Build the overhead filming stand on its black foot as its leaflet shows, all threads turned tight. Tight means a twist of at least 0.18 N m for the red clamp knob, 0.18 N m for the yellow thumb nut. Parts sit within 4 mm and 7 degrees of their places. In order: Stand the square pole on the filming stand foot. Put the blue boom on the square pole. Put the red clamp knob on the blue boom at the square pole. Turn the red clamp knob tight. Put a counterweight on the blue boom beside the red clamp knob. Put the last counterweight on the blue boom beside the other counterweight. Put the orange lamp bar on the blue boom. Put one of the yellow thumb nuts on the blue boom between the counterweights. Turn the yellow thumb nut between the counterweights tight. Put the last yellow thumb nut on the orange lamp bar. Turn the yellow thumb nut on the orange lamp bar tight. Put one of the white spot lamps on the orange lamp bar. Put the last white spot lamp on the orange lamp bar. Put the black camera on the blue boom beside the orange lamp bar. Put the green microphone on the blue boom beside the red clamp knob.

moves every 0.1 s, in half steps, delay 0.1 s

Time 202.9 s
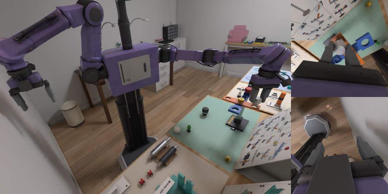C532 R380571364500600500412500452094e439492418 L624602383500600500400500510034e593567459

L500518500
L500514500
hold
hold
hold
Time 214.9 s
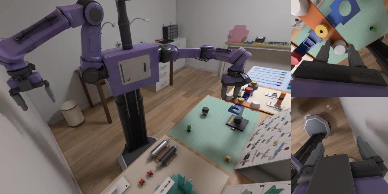C532 R380571364500600500412500452094e439492418 L603608405500600501401500512050e597567487

L498446506500498500503
L495436532500488500500
L488448564500476500504
L482490592500464500500
L477534605500456502503
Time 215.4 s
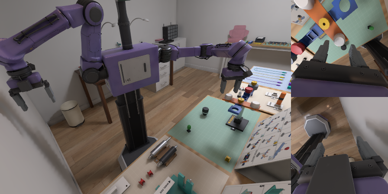C532 R380571364500600500412500452094e439492418 L602600408500600501400500507057e597564490

L475576603500452502500
L474600591500452502503
L472614579500452500500
L472620569500452500500
L470624563500452500500
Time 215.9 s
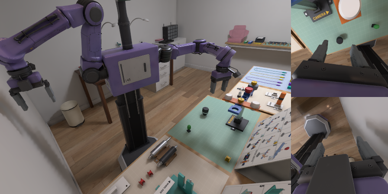C532 R380571364500600500412500452094e439492418 L597613427500600501403500476063e591561511

L473626559500452500500
L475626555498452500500
L479622547498456500500
L483608534498466500500
L490590520500478500500
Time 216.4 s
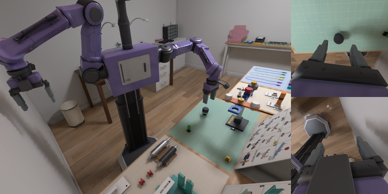C532 R380571364500600500412500452094e439492418 L592638439500600500416500445063e587559519

L494558510
L498530504
hold
hold
hold
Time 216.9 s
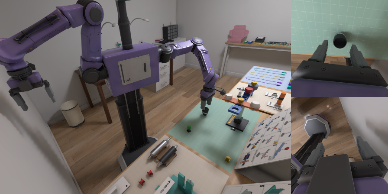C532 R380571364500600500412500452094e439492418 L591650442500600500422500437063e587560518

hold
L502528496500500500493
L502554492
L502562494
L502552496
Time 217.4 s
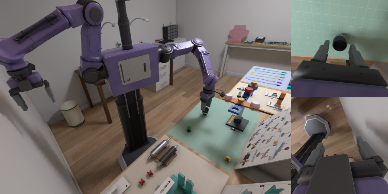C532 R380571364500600500412500452094e439492418 L591655441500600500422500437056e588561517

L502532498
hold
hold
hold
hold
L500500500500500500460
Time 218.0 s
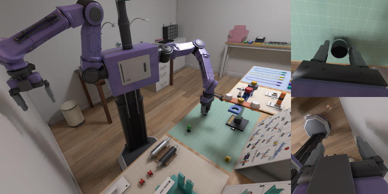C532 R380571364500600500412500452094e439492418 L592660441500600500422500437056e590564514

L500500500500500500460
L500500500500500500460
L500500500500500500490
L500478500500500500490
L500438500500500500490
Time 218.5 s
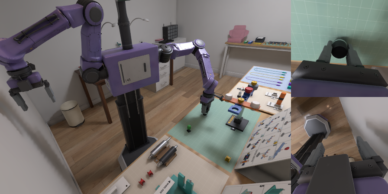C532 R380571364500600500412500452094e439492418 L592660441500600500422500437041e590564514

L500422500
L500438500
hold
hold
L500498500
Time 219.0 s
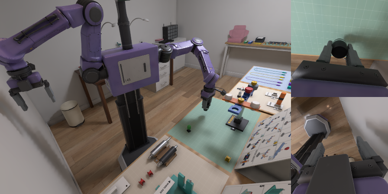C532 R380571364500600500412500452094e439492418 L592650441500600500422500437041e588561517

hold
hold
hold
hold
hold
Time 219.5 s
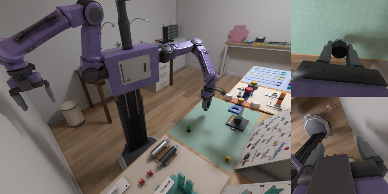C532 R380571364500600500412500452094e439492418 L592650441500600500422500437041e588561518

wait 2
L502476486
L503450472
L503418460500502500500
L499394458500504500500
L497376458
